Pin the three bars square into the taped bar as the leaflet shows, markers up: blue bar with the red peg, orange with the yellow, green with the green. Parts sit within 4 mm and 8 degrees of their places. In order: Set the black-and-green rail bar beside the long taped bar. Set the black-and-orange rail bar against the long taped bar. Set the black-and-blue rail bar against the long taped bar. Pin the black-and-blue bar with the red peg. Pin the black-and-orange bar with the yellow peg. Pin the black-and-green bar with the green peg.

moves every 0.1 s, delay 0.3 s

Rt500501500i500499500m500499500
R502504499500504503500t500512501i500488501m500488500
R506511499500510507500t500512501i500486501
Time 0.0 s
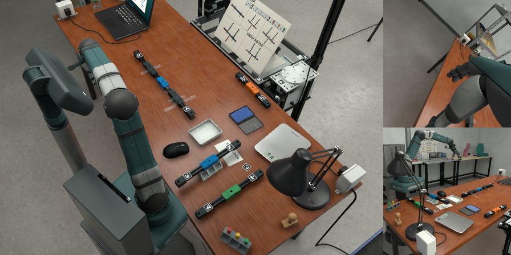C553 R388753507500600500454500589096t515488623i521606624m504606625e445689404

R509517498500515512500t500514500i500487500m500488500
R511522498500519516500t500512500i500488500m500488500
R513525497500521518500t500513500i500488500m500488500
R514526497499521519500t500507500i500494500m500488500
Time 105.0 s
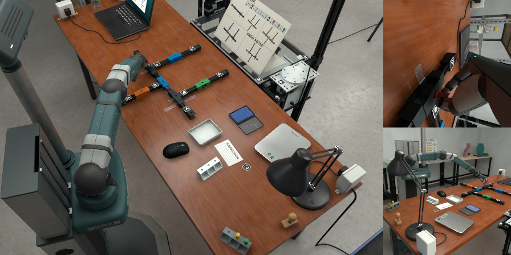C553 R441811585556572542440500580001t515536624i516559625m507544566e423735462

R500498500t501495500i500505500
R500489500t500492500i499507500m500500502
R500478499i499505500m500501504
R502467496t499497500m500501504
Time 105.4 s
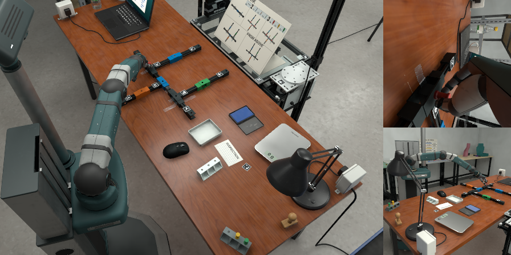C553 R441811585555572542440500580004t516534624i516561625m507544566e423735462

R507464491500501500500t500499500m499501503
R521474475500503500500
R535488459500506500500m500500502
R541497449500507500500m500500502
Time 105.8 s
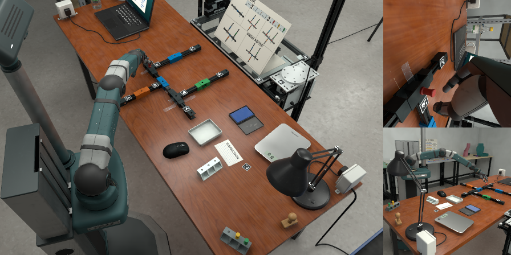C553 R441800584556572542440500580014t515527624i515567626m507545570e423728460

R542500446499507500500
R542501445499508500500m500500501
R542501444499508500500m500499501
R541501443499509500500
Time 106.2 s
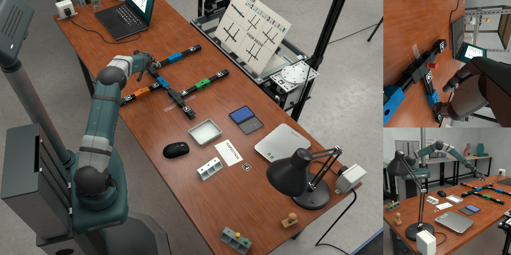C553 R455796566559571538447499585014t515527624i515567626m506545572e427710452

R540501443500509500500m500499501
R539501442500509500500m500499501
R539501441499510500500
R538501441499510500500m500500501
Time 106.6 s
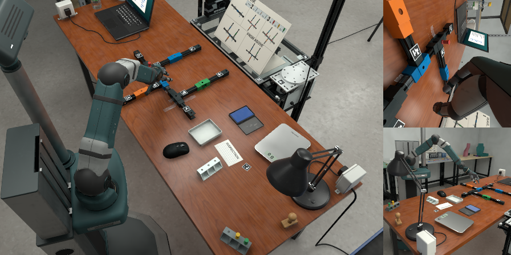C553 R469796546562572531456500590014t515527624i515567626m506544573e433697441

R537502440499511500500
R536502439499511500500
R535501439500511500500
R534501438500512500500
